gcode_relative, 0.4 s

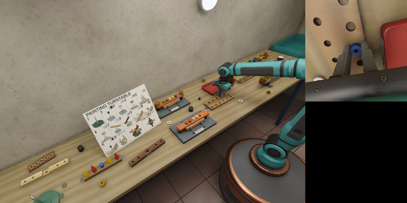R 248 423 32, 0 0 -100, 61 79 0, 20. Base. Camera -840 478 840, 69 34 -64, 36 -93 -11

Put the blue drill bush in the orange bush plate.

G91 G1 X0.8 Y0.2 Z20.2 A0.0 B0.0 C0.0 S0.0
